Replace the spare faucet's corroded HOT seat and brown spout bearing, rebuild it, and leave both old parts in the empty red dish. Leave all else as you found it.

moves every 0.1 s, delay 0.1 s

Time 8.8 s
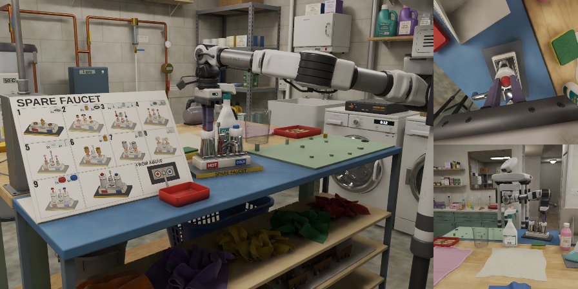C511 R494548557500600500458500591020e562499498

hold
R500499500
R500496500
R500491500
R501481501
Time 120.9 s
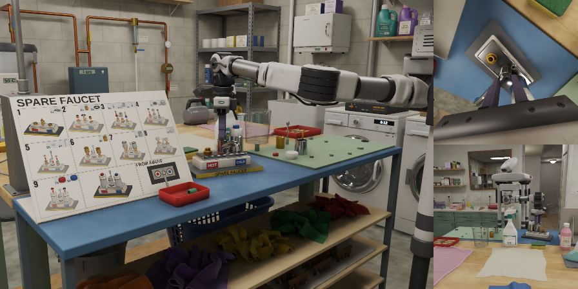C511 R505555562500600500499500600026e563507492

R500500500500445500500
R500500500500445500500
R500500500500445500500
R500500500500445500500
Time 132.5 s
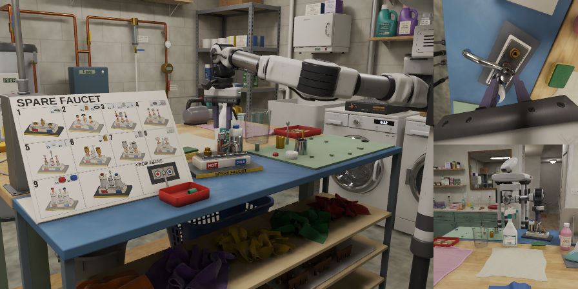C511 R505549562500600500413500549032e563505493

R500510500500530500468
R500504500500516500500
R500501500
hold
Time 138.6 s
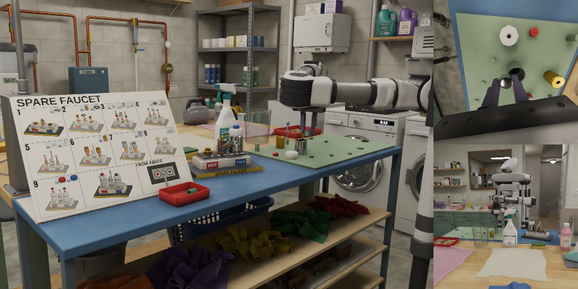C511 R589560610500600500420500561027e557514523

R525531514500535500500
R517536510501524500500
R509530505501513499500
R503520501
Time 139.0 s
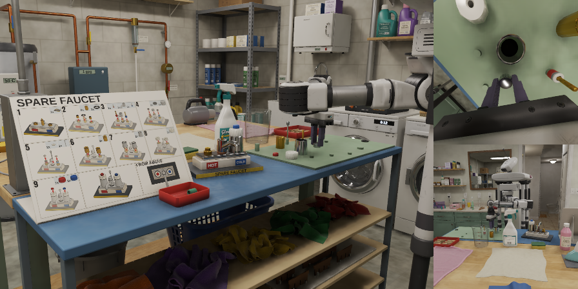C511 R598574615500600500457500590027e558520534

R500511500500500500500
R499506500
hold
hold
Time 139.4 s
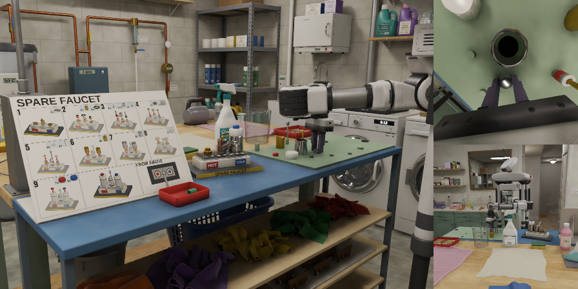C511 R599579615500600500458500591027e558523534

R500501500500500500511
hold
hold
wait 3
R500499500
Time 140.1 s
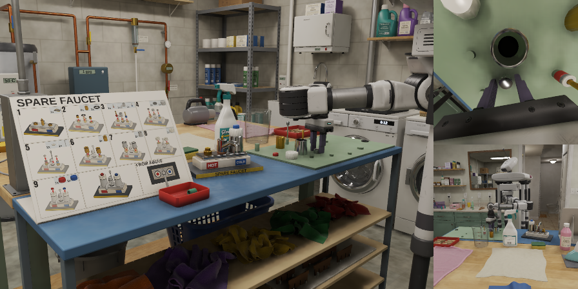C511 R599579615500600500458500591038e558523534

R500493500
R499485499
R496473497500499500503e499488498
R490464494500497500500e498486492
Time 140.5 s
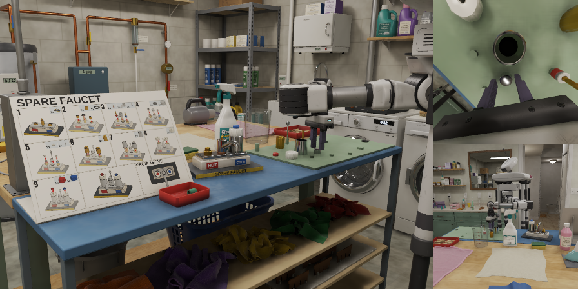C511 R598574615500600500458500591038e558521534

R479466488500495500500
R467473482500493500500
R460481477499491500500
R457486475499490500500e501478460
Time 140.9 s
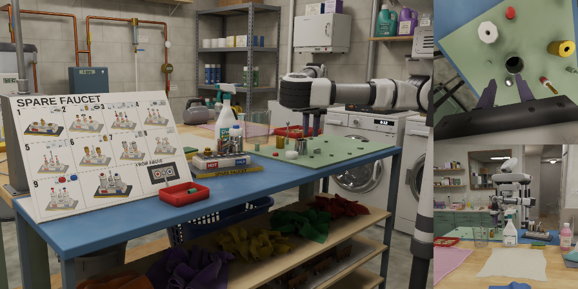C511 R587561609500600500450500587041e557515526

R456488474500490500500e504476461
R455488474500490501500e505486465
R455488475500490500500e505495470
R456488475500490500500e505497473
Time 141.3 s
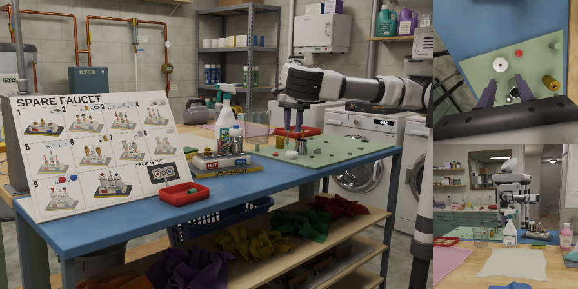C511 R568555598500600500438500578041e558508509

R456489475500490500500
R456489475500490500500
R456488475499490501500
R456488474499490501500e508479483
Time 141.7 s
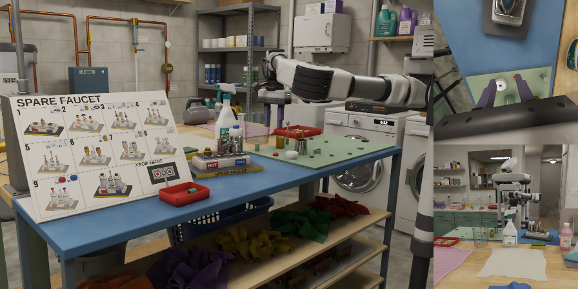C511 R548550586501600500426500568041e561507498

R456488475500490500500e508478485
R455488475500490500500
R455488475500490501500
R455489475500490501500
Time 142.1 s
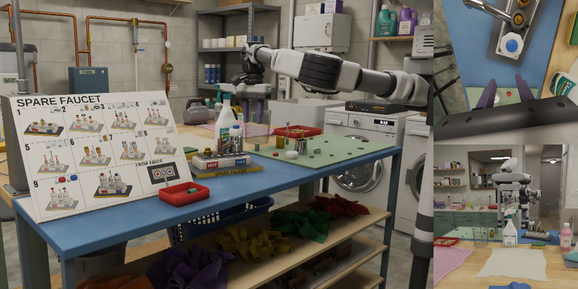C511 R529545575501600500417500556041e563500493

R456489475500490500500
R457492475500490500500
R465504480500492501500
R476519486499494501500
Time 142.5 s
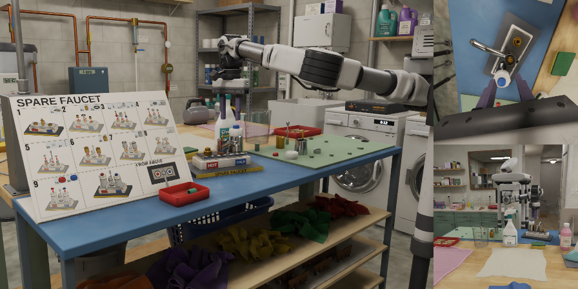C511 R510541564501600501410500543041e564498492

R487533493
R496540499
R500533500
R500521500
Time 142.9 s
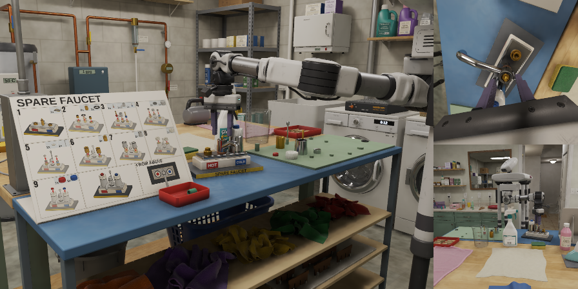C511 R505556562500600499408501540041e563504492

R500509500
hold
hold
R500500500
R500500500501500500460
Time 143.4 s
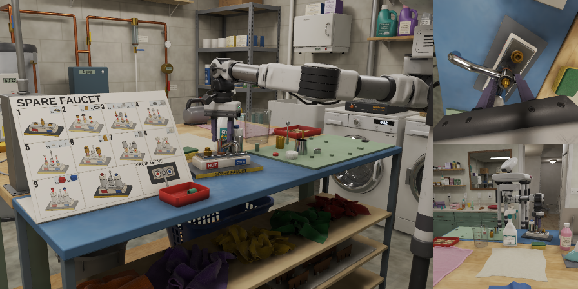C511 R505559562500600499408500540041e563507492

hold
hold
hold
hold
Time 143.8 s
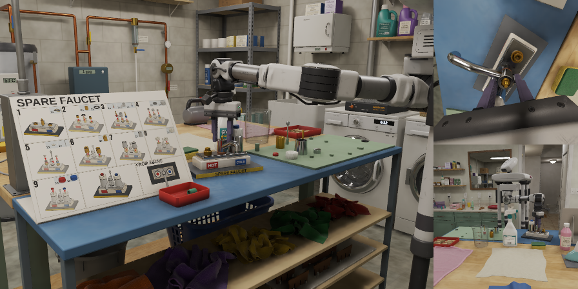C511 R505559562500600500408500540032e563507491

hold
R500499500
R500493500
R500483500
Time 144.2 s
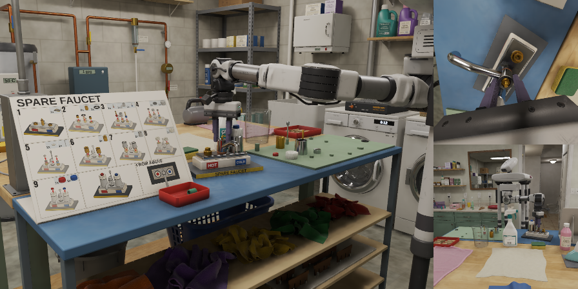C511 R505559562500600500408500540031e563507491

R500467500
R500454501499499500500
R502451503499498500500
R505457507500496500500
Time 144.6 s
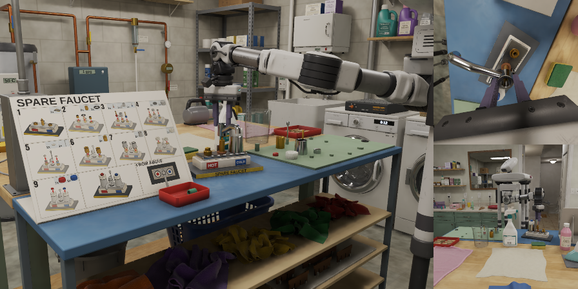C511 R505543562500600500408500538031e563500493

R511475518500491500500
R517493529499485499500
R520504535499482499500
R521506537500482499500
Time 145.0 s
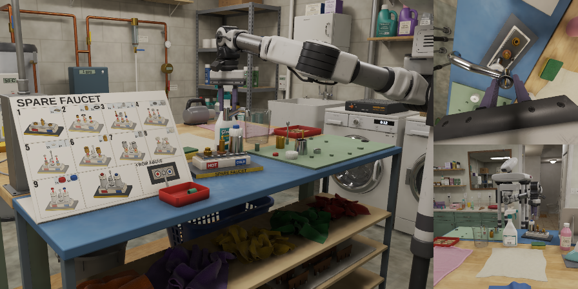C511 R511535571501600500403501523031e563493498

R522505537500482499500
R522504536500481500500
R521505536500481500500
R521505537500482499500
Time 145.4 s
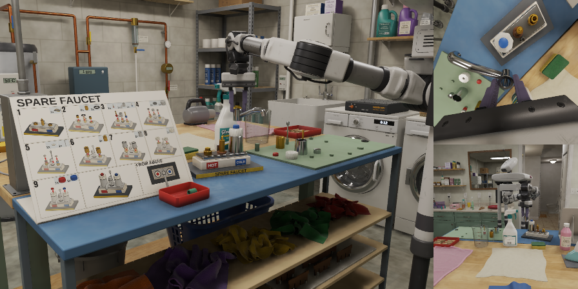C511 R520537587501600500400501494031e561493506

R522505537500482499500
R522505537499481499500
R521505536499481499500
R520507535500482499500e499503526
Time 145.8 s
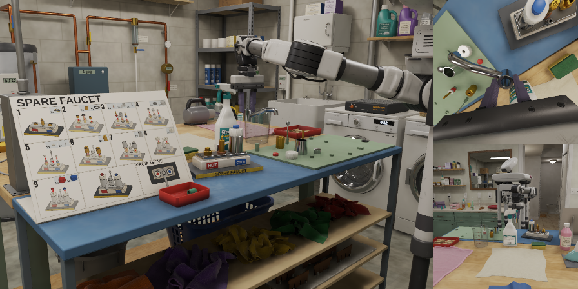C511 R530540604503600499406503466031e560492518

R520514533500483500500e498509525
R518522531499484500500e499511524
R516530527500486499500e499511521
R513533522500489499500e499514516
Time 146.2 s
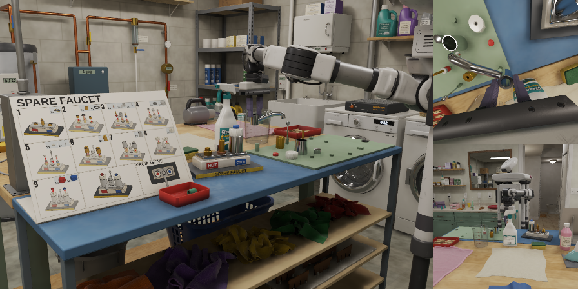C511 R538547618504600499417503444031e559495529

R508527514500493500500
R504518507500497500500
R502509502
hold
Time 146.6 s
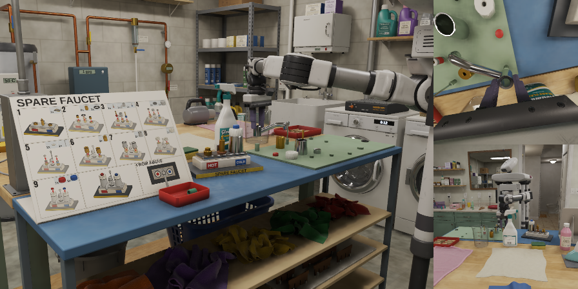C511 R541558623504600499423503436031e559500534

R500499500
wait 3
R500500500
hold
R501502500
R501504500
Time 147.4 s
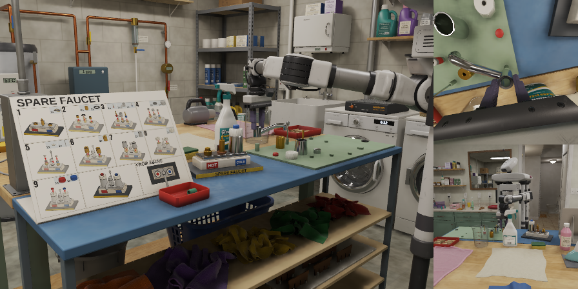C511 R541558623504600500423503437031e559500535

R500505499
R500505499
R500505500
R500505500500499500500
